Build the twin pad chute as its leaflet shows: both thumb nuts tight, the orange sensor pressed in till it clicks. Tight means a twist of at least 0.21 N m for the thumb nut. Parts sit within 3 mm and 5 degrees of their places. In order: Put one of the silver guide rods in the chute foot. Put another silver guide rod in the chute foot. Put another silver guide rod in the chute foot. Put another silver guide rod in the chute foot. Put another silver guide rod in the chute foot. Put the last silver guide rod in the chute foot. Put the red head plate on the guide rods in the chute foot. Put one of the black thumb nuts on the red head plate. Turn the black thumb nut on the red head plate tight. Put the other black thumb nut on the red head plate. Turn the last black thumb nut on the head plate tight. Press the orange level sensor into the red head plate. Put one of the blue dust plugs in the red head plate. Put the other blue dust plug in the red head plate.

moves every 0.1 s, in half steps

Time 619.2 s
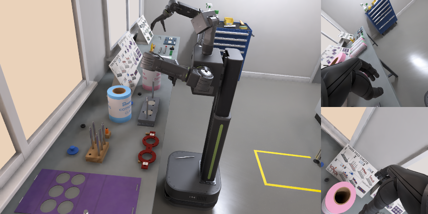C533 R500615691500600500401500512081t513490603i518589604m503590605r489590602l476588586e593597701 L534696633500600500499500400023t512479605i520443606m505443605r492466556l482467550e490624554

Le497516502
hold
hold
hold
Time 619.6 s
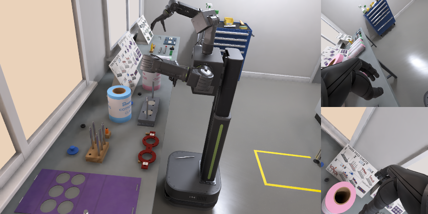C533 R500616691500600500401500512081t513490603i518589604m503590605r489590602l476588586e593596701 L534697633500600500497500400023t512479605i520443606m505443605r492466556l482467550e490626554

hold
hold
hold
L502500496
hold
hold
L501498497
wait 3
R502498496498500501500
R502502489493500500500
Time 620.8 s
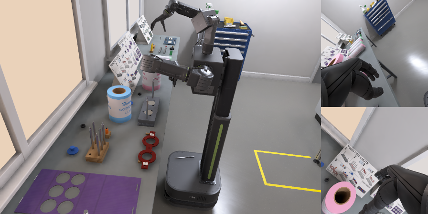C533 R500616691500600500401500512081t513490603i518589604m503590605r489590602l476588586e593597701 L534697633500600500497500400023t512479605i520443606m505443605r492466556l482467550e490626554

R501506476481502503500e499512503
R499508458464502504500e502516506
R496508440446504505500e504522509
R497504423426506504500e505530516
